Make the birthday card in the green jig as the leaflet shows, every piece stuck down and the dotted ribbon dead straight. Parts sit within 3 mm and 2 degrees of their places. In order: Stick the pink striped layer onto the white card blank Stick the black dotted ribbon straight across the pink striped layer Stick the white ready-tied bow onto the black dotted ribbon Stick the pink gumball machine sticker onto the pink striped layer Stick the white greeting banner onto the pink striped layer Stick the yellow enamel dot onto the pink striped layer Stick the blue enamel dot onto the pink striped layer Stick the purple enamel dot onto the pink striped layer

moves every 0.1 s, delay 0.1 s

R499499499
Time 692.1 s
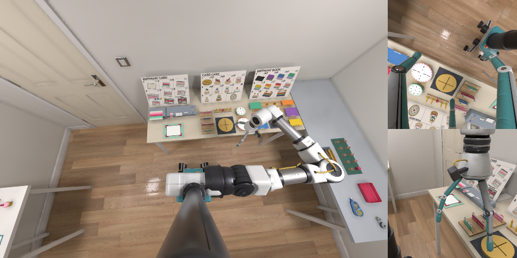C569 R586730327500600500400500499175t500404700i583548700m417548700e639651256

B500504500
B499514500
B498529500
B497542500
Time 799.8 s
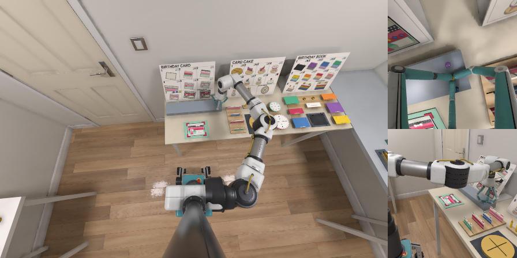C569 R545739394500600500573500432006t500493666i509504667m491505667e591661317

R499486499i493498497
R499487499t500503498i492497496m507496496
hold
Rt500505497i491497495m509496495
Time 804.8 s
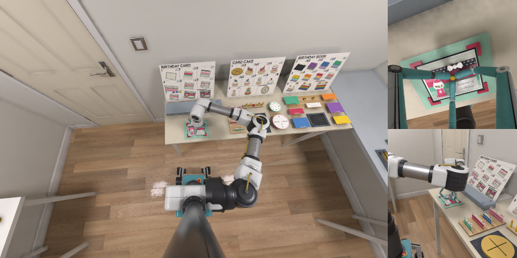C569 R501747343500600500573500432012t500488667i511506667m489506667e586668319

R501490500
R502486501
R508482508500499500500t500495500i504503500m496502500
R518479516500497500500
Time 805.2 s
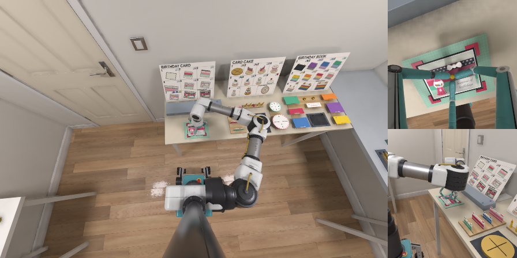C569 R501744344500600500573500432012t500487667i511506667m489506667e587666319

R528478526500495500500
R535478532500494500500
R539479537500493500500
R543482539500493499500
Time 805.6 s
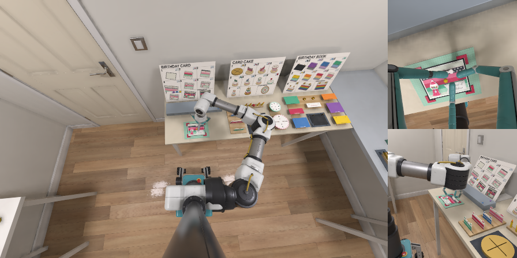C569 R510738352500600500577500436022t500483668i515509667m485508667e592662316

R545485541500493499500
R545490541500493499500
R545494542500493500500
R546497543500493500500e509494494
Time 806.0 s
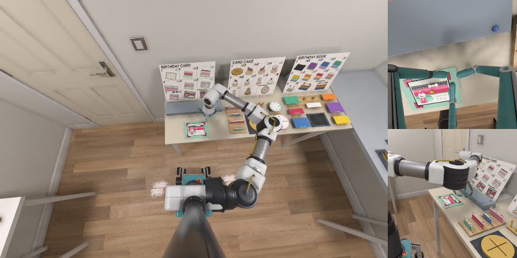C569 R524734365500600500581500442022t500483668i515509667m485508667e597659313

R547498543501493500500
R546498541501494500500
R540499536501494499500
R531499529
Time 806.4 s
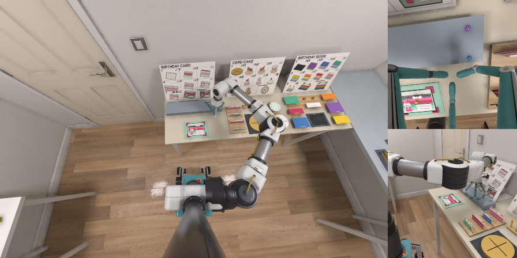C569 R539734379499600499586500448022t500483668i515509667m485508667e598658313

R520498519501497499500
R510498510
R504498503501499500500
hold
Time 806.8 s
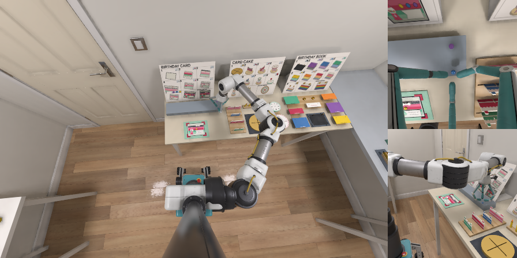C569 R546734385500600500587500451022t500483668i515509667m485508667e598658313

hold
hold
R499502500
R499506500
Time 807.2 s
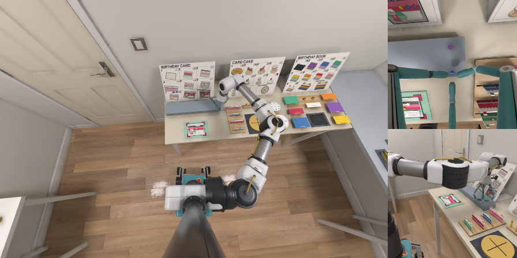C569 R546734385500600500587500451022t500483668i515509667m485508667e598658313

R499511500
R499514500
R499514499
R499512499
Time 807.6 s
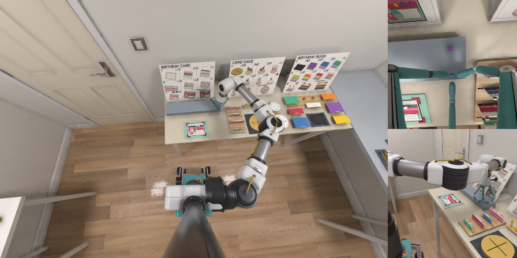C569 R546738386500600500587500451022t500483668i515509667m485508667e597660313

hold
R499503499
hold
Rt500502501i498498500m502499500
Rt500504501i496497500m504498500
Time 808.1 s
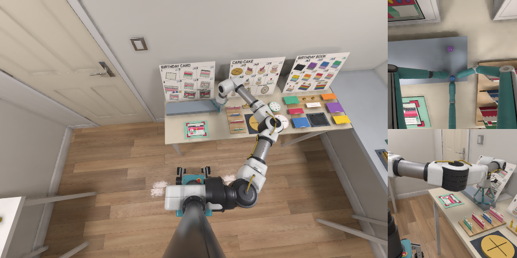C569 R546740386500600500587500451021t500484667i515509667m485508667e597661313

hold
Rt500504501i496498500m504498500
Rt500504501i496498500m504498500
Rt500504501i496498500m500500501
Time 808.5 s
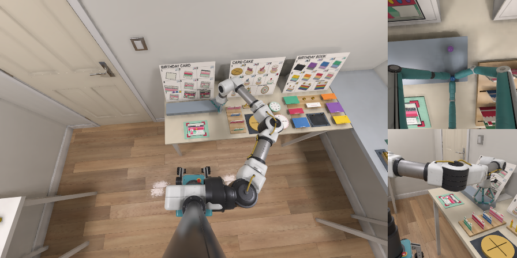C569 R546740386500600500587500451010t500489667i510506667m489506667e598661313

Rt500504501i500500501m499500500
R500499499t500501499i497498498m503498498
R500497498t500502498i495497496m507496496
R501493498t500502498i494496497m507496497
R500489499i495498498m506497498
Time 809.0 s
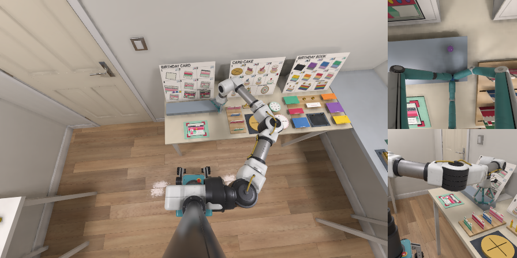C569 R546740386500600500587500451006t500492666i508504667m490505667e598660313

R499487499t500503499i494498498m506498498
R499487499i493498497m507498497
R499490499t500504498i493497496m508497496
Rt500505497i492496495m508496495
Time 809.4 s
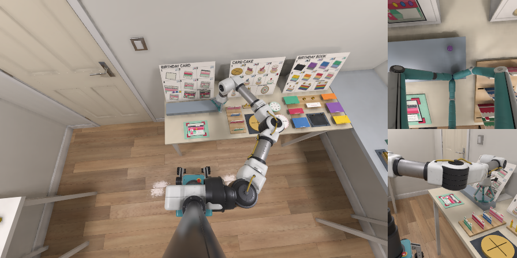C569 R546736386500600500587500451005t500492666i508505667m491505667e598659313

Ri491496495m509496495
Rt500506496i490495494m510495494
hold
Rt500507496i489494493m511495493
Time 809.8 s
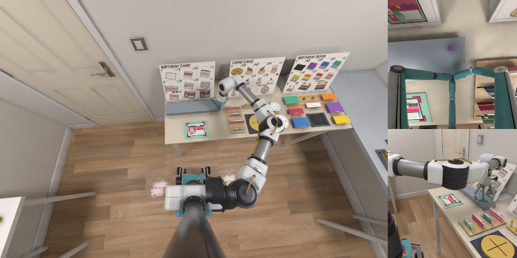C569 R546735386500600500587500451005t500493666i508505667m491505667e598659313

R496498496i488494493m512494493
R492498491t500508495i487493492m513494492
R484498482
R474499472t500509495i486493491m514493491
